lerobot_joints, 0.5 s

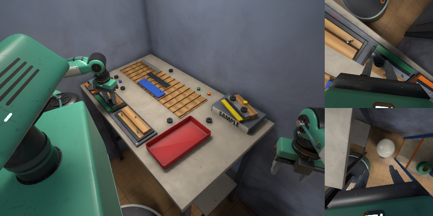R joints 108 34 -104 96 -76 85 15, 604 -151 120, 0 -1 -100, 70 -71 1, 61. L joints 88 128 -87 141 92 -90 -125, 209 510 57, 0 0 -100, -65 76 0, 35. Torso joints 549. Base. Camera 216 -269 652, 23 69 -68, 92 -39 -9
{"right_j1.pos": 108.3, "right_j2.pos": 34.0, "right_j3.pos": -104.1, "right_j4.pos": 95.8, "right_j5.pos": -75.6, "right_j6.pos": 85.3, "right_j7.pos": 14.9, "right_grip.pos": 55, "left_j1.pos": 88.4, "left_j2.pos": 127.6, "left_j3.pos": -86.7, "left_j4.pos": 141.4, "left_j5.pos": 92.4, "left_j6.pos": -90.4, "left_j7.pos": -125.3, "left_grip.pos": 31, "t1.pos": 548.7, "forward.pos": 0.0, "left.pos": 0.0, "turn_left.pos": 0.0}

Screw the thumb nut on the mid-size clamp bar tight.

{"right_j1.pos": 107.9, "right_j2.pos": 34.0, "right_j3.pos": -104.3, "right_j4.pos": 96.0, "right_j5.pos": -75.9, "right_j6.pos": 84.9, "right_j7.pos": 15.1, "right_grip.pos": 55, "left_j1.pos": 89.3, "left_j2.pos": 127.8, "left_j3.pos": -88.1, "left_j4.pos": 141.5, "left_j5.pos": 91.5, "left_j6.pos": -90.1, "left_j7.pos": -58.8, "left_grip.pos": 33, "t1.pos": 552.9, "forward.pos": 0.0, "left.pos": 0.0, "turn_left.pos": 0.0}
